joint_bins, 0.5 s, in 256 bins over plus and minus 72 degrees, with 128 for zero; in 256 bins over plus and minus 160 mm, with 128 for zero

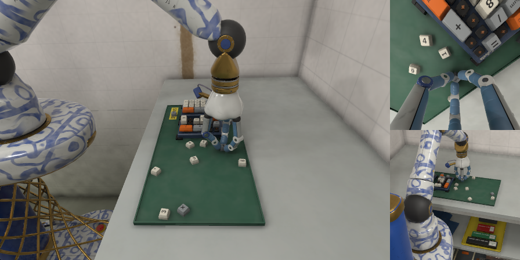R joints -5 46 -11 83 10 52 -22, 601 -26 26, 0 -1 -100, 97 23 -1, 12, tips 0 -11 146, 13 8 147, -14 8 146. Torso joints 498. Base. Camera 554 -497 372, -4 84 -54, 100 3 -3

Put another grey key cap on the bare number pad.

126 123 127 127 127 134 130 1 128 128 128 128 128 128 128 128 128 128 128 128 128
